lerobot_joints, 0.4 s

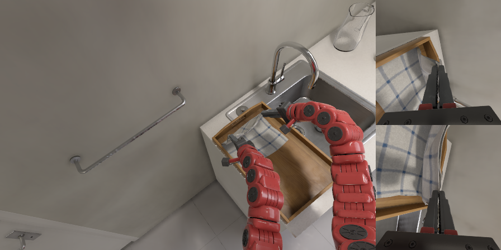R joints 21 13 18 16 66 -25 42, 683 -441 1064, 71 20 -67, 66 12 74, 2. L joints -65 16 12 11 -19 -17 -43, 687 -269 1055, 77 -19 -60, 59 -11 80, 3. Torso joints 890. Camera 339 -16 1924, 51 -14 -85, -56 -81 -20
{"right_j1.pos": 20.6, "right_j2.pos": 12.9, "right_j3.pos": 18.1, "right_j4.pos": 15.8, "right_j5.pos": 65.9, "right_j6.pos": -25.2, "right_j7.pos": 41.8, "right_grip.pos": 3, "left_j1.pos": -64.7, "left_j2.pos": 16.3, "left_j3.pos": 11.9, "left_j4.pos": 10.7, "left_j5.pos": -18.8, "left_j6.pos": -17.2, "left_j7.pos": -43.3, "left_grip.pos": 3, "t1.pos": 889.8}

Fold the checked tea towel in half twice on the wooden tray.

{"right_j1.pos": 25.4, "right_j2.pos": 10.9, "right_j3.pos": 17.9, "right_j4.pos": 16.6, "right_j5.pos": 68.7, "right_j6.pos": -26.2, "right_j7.pos": 34.3, "right_grip.pos": 0, "left_j1.pos": -67.5, "left_j2.pos": 15.0, "left_j3.pos": 10.4, "left_j4.pos": 11.4, "left_j5.pos": -22.3, "left_j6.pos": -19.6, "left_j7.pos": -39.7, "left_grip.pos": 0, "t1.pos": 889.8}
